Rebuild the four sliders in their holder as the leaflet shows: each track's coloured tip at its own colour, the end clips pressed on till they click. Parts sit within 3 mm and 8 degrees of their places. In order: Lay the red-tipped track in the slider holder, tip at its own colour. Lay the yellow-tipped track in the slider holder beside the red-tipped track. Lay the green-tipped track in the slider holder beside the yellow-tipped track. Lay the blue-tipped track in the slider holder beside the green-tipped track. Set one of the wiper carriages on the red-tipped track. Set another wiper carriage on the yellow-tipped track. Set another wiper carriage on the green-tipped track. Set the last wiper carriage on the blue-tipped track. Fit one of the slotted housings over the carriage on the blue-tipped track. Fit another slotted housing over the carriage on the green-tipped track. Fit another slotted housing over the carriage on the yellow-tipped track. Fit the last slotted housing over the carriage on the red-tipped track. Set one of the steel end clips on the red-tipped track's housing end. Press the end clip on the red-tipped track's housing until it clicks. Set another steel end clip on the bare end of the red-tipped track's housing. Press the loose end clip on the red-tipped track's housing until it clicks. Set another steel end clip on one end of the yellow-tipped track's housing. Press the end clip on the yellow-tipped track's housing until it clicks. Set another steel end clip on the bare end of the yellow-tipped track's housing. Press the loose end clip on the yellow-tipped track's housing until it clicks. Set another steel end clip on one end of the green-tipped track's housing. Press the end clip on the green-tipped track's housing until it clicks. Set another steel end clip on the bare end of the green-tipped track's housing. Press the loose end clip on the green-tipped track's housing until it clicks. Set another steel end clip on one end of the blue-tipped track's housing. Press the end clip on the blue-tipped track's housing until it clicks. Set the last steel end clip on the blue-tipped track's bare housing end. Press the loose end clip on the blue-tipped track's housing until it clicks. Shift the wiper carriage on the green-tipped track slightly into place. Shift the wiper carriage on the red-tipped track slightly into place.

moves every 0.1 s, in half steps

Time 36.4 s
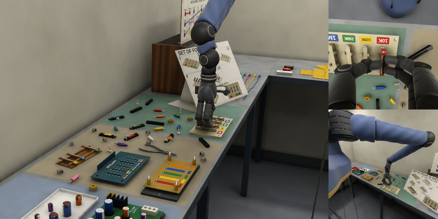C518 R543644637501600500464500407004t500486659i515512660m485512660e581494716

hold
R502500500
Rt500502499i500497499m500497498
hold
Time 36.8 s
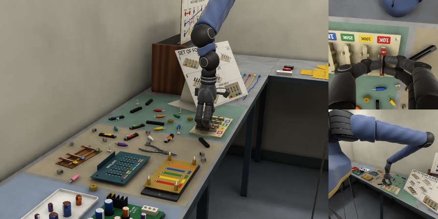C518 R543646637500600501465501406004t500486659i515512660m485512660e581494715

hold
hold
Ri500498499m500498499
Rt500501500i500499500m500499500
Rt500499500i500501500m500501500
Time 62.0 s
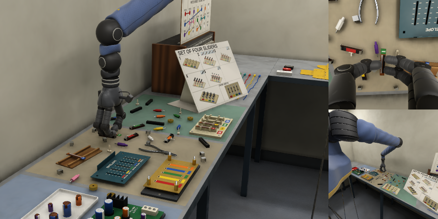C518 R457639600499600500454500411004t500485658i515512660m485512660e528498663

R611496567500496498500e558492591
R608494565500496498500e561490586
R609496567500496498500e567494585
R609496567500494498500e571494583
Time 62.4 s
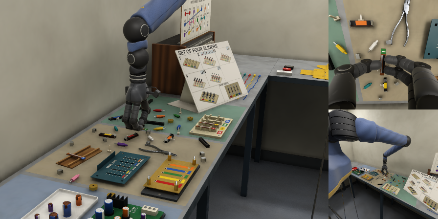C518 R480639614499600500457500410004t500486659i515512660m485512660e542496683

R611496567500494498500e574492580
R609496567500496498500
R609496567500496500500
R610496565500494500500
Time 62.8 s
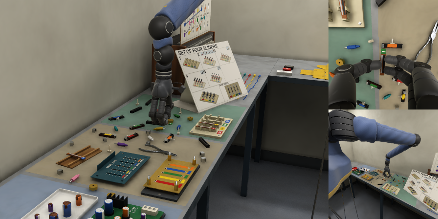C518 R503639629499600500461500408004t500486659i515512660m485512660e560494701

R608494565e593492569
R609496567500496498500e592488561
R609496567500496498500
R608496565502496498500
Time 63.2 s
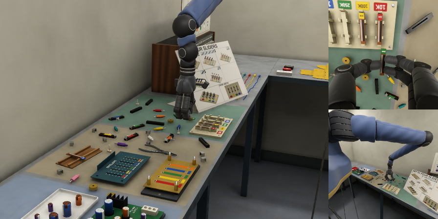C518 R525638644499600500464500407004t500486659i515512660m485512660e581492715

R602496560
R591498554500498500500
R575504546500498500500
R562510537500498498500
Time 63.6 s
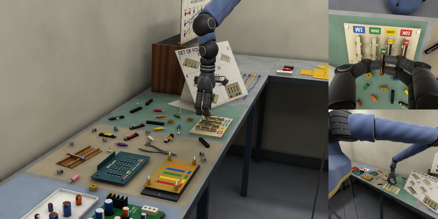C518 R545639656499600500465500406004t500486659i515512660m485512660e601491725

R540514525
R524516513
R511510504
hold
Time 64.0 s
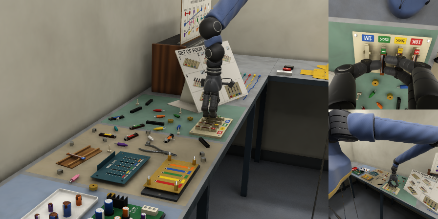C518 R550642659500600500466500406004t500486659i515512660m485512660e606491726

hold
hold
hold
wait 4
R501498496
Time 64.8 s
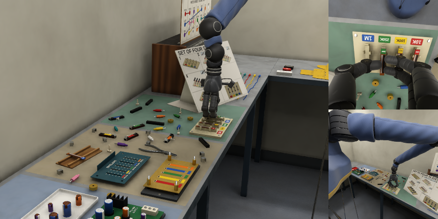C518 R550642660500600500466500406004t500486659i515512660m485512660e606491726

hold
hold
hold
R502504498
R502512498500502502500
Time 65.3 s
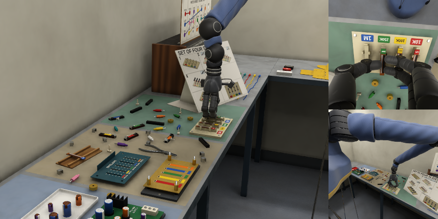C518 R550643659500600500466500406004t500486659i515512660m485512660e605491726

R502514498
R504510497
hold
hold
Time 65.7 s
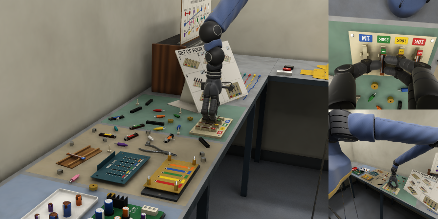C518 R550646659500600500465500406004t500485659i515512660m485512660e604492726

hold
R502498498t500502499i500498499
Rt500501500i500499500m500499500
Rt500499500i500501500m500501500
Rt500498500i500503500m500503500
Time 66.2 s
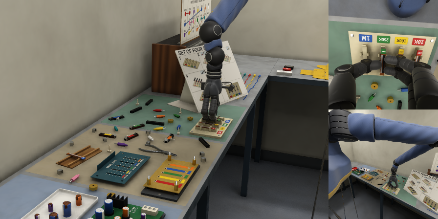C518 R550646659500600500465500406005t500485659i515512660m485512660e604492726

Rt500496500i500504500m500504500
Rt500495500i500505500m500505500
Ri500506500m500506500
hold
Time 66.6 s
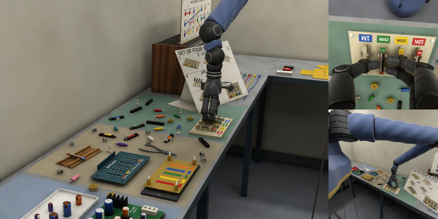C518 R550646659500600500465500406015t500480659i515517660m485517660e604492726

Ri500502500m500502500
hold
Ri500499500m500499500
hold
R504494497
R504480497
R499464496
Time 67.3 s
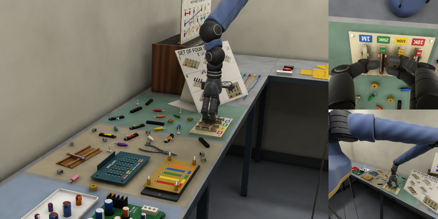C518 R550644659500600500465500406017t500479659i515519660m485519660e605492726

R486452488500502500500
R468448476
R443462456e440498478
R418480439e401500462
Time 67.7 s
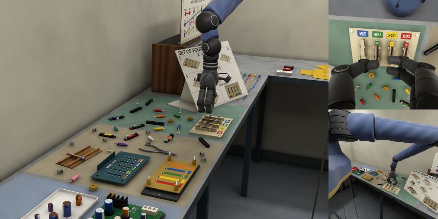C518 R544635654499600500464500407017t500479659i515518660m485518660e601490725

R403492427502502500500
R401496428500504500500
R404498425500504500500
R405498427500504500500
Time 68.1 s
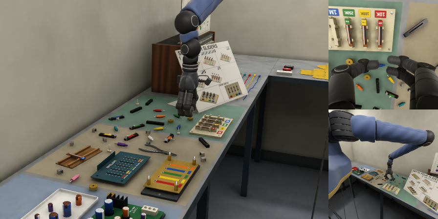C518 R523635639500600500462500408017t500479659i515518660m485518660e577492713

R404498425e397506430
R405500427500504502500e405506429
R403498427500504502500e410508426
R403498427e416508425
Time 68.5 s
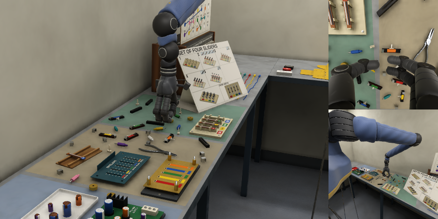C518 R502635624500600500459500409017t500479659i515518660m485518660e556493698

R400498426500504502500
R402498425
R405498427500504502500
R405498427500504500500e433512413
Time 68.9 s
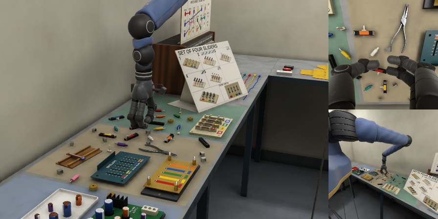C518 R480635608500600500457500410017t500479659i515518660m485518660e540495681

R405500427500504502500e432510405
R402498425500504502500e435512400
R403500427e443516401
R403498427500502502500e444518393
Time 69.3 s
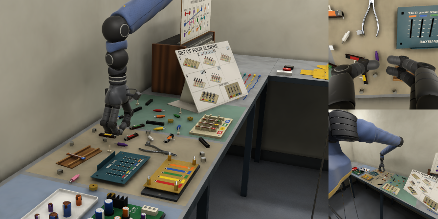C518 R459636593501600500455500411017t500479659i515518660m485518660e526497660

R405498427500504502500e447520386
R405498427e452522382
R411502432e458524381
R421506441501502504500
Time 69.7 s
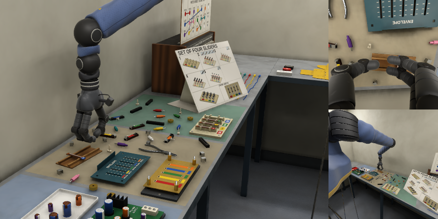C518 R439637578501600500453500412017t500479659i515518660m485518660e516501636

R437516453
R454524464
R475528479
R491522491
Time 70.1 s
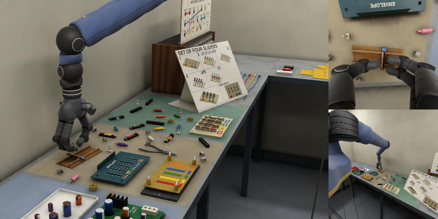C518 R428641570501600500452500412017t500479659i515518660m485518660e513506619

R500514498
hold
hold
hold
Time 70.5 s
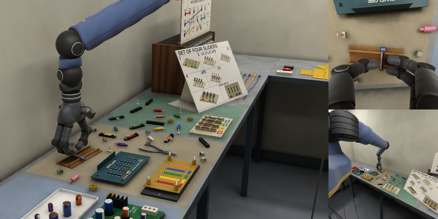C518 R427644570500600500452500412017t500479659i515518660m485518660e513508618

hold
hold
R504496499
hold
hold
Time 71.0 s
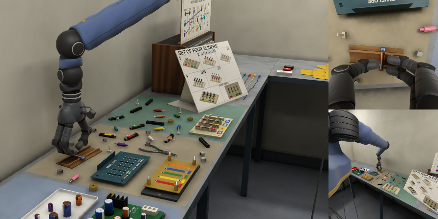C518 R427644570500600500452500412017t500479659i515518660m485518660e513508619

hold
hold
hold
R504496499
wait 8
R504498499
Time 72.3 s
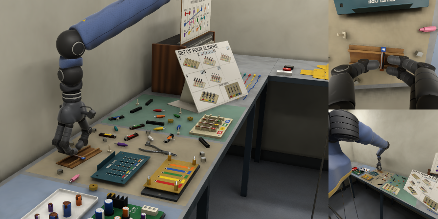C518 R427643570500600500452500412017t500479659i515518660m485518660e513508619

R504502499
R504504499
R504506499
R504506499
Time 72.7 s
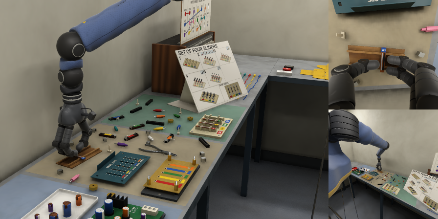C518 R427645570500600500452500412017t500479659i515518660m485518660e513509619

R504506499
R504506499
R504506499
R504504499
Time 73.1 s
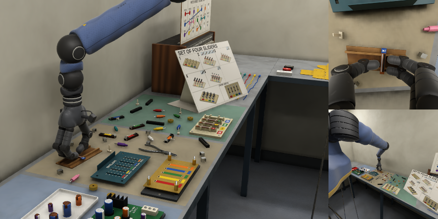C518 R428647570500600500452500412017t500479659i515518660m485518660e513510618

R504504499
R504504499
R504502499
R502502500
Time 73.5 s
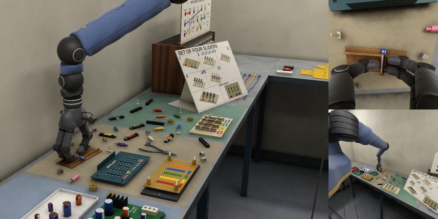C518 R428648570500600500452500412017t500479659i515518660m485518660e513511617

R502502500
R504496499
Rm500501501
hold
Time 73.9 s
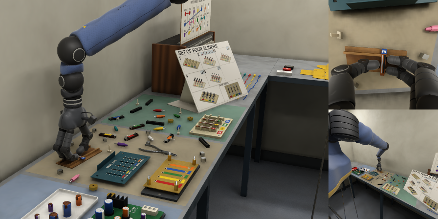C518 R428648570500600500452500412016t500479659i515518660m485518660e513511618

hold
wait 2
Rt500504499i500497500m500497500
Rt500505499i500495500m500495500
Rt500505500
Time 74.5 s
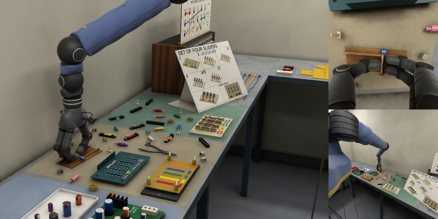C518 R428648570500600500452500412009t500483658i515515660m485515660e513511618

Rt500504500i500495500m500495500
Rt500503500i500495500m500495500
Rt500501500i500499500m500499500
Rt500501498
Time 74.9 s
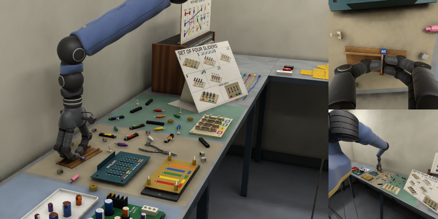C518 R428648570500600500452500412005t500485659i515513661m485513660e513511618

Rt500502497i500498498m500499498
Rt500502498
Rt500503499i500497499m500497499
hold
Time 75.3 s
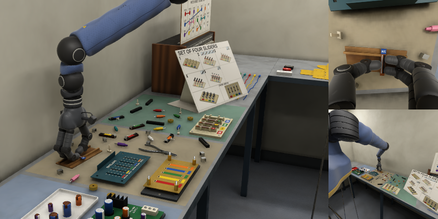C518 R428648570500600500452500412006t500485658i515513660m485513660e513511618

hold
hold
R504480499
R508462503t500505497i500496498m500496498
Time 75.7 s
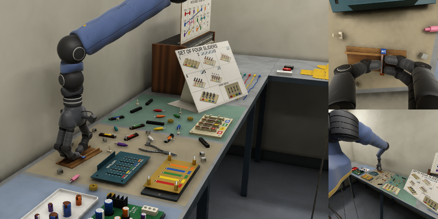C518 R428646571500600500452500412005t500485659i515512660m485512660e513510618

R527454516t500506497
R550460535i500495498
R573470558500498498500
R591482570e532478607
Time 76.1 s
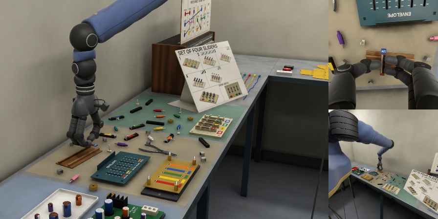C518 R439640580500600500453500412005t500485659i515512660m485513660e517504635

R600492574500496498500
R602494574
R602496576500496498500
R602496576e555490601
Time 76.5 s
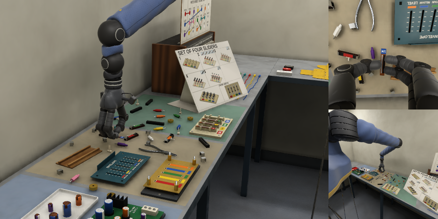C518 R460639596499600500455500410005t500485659i515512660m485513660e527500660

R602496578500496498500e558488597
R602496578500496498500e562492592
R604498578500496498500e568494591
R602498576500496500500e569494585
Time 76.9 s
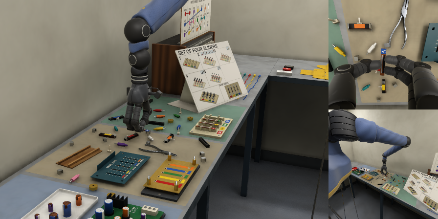C518 R481639612499600500458500409005t500485659i515512660m485513660e540497681

R602496576500496500500e575492584
R602494576500496498500e578494580
R602494576500496498500e584492579
R600496576500496498500e585492572
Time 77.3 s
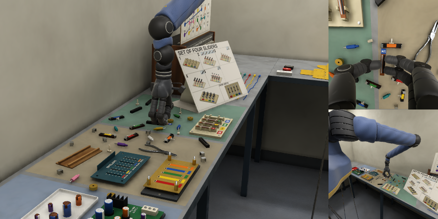C518 R502638629499600500461500408005t500485659i515512660m485513660e558495699

R602496576500496498500e591490572
R602496576500496498500e595490567
R602496576500496500500
R600496576500496500500
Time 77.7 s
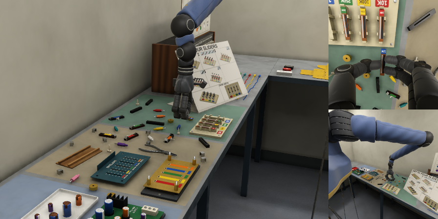C518 R524638646499600500463499407005t500485659i515512660m485513660e579493714

R600496576
R600496574502498498500
R595496569502496500500
R584498563
